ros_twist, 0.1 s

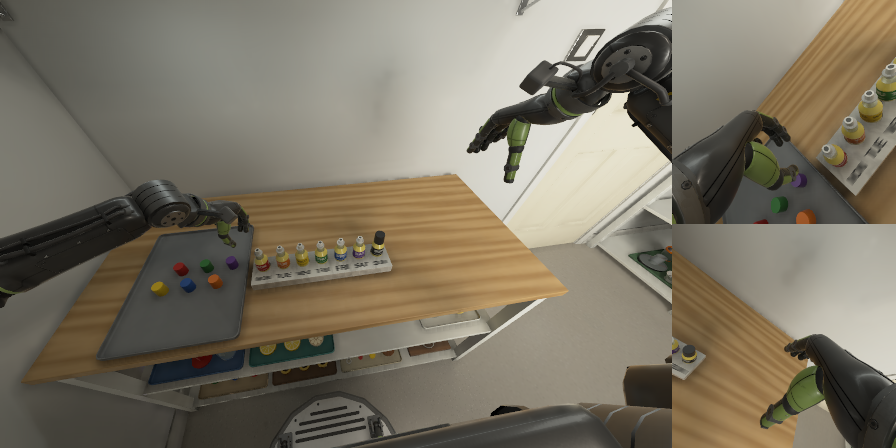R 468 -392 1120, 0 0 -100, 100 0 0, 96, tips 15 -12 123, 21 106 124, 4 106 125, -13 107 122, -28 104 102. L 532 184 916, 1 0 -100, -94 34 -1, 38, tips 15 -20 124, 24 -73 125, 6 -73 125, -10 -40 66, -21 -39 59. Base. Camera 103 -13 1359, 69 -11 -71, -15 -99 0

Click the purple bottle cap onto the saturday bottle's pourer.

right_twist: {linear: {x: -0.002, y: 0.003, z: 0.002}, angular: {x: 0.00, y: 0.00, z: 0.00}}
right_gripper: {position: 0.096}
right_thumb: {thumb_x: 0.000, thumb_y: 0.000, thumb_z: 0.000}
right_index: {index_x: 0.000, index_y: 0.000, index_z: 0.000}
right_middle: {middle_x: 0.000, middle_y: 0.000, middle_z: 0.000}
right_ring: {ring_x: 0.000, ring_y: 0.000, ring_z: 0.000}
right_little: {little_x: 0.000, little_y: 0.000, little_z: 0.000}
left_twist: {linear: {x: 0.007, y: 0.139, z: -0.139}, angular: {x: 0.04, y: 0.03, z: -0.01}}
left_gripper: {position: 0.037}
left_thumb: {thumb_x: 0.000, thumb_y: 0.000, thumb_z: 0.000}
left_index: {index_x: 0.000, index_y: 0.000, index_z: 0.000}
left_middle: {middle_x: 0.000, middle_y: 0.000, middle_z: 0.000}
left_ring: {ring_x: 0.000, ring_y: 0.000, ring_z: 0.000}
left_little: {little_x: 0.000, little_y: 0.000, little_z: 0.000}
cmd_vel: {linear: {x: 0.000, y: 0.000}, angular: {z: 0.00}}
